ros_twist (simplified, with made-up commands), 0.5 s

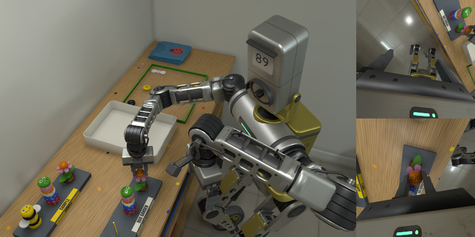R 470 -114 130, 0 0 -100, -97 23 0, 32. L 358 186 400, 0 0 -100, 0 -100 0, 110. Base. Camera 563 589 1069, -24 -69 -69, -95 33 1

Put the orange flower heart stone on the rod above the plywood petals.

right_twist: {linear: {x: 0.001, y: 0.000, z: 0.000}, angular: {x: 0.00, y: 0.00, z: -0.01}}
right_gripper: {position: 0.047}
left_twist: {linear: {x: 0.000, y: 0.000, z: 0.000}, angular: {x: 0.00, y: 0.00, z: 0.00}}
left_gripper: {position: 0.110}
cmd_vel: {linear: {x: 0.000, y: 0.000}, angular: {z: 0.000}}
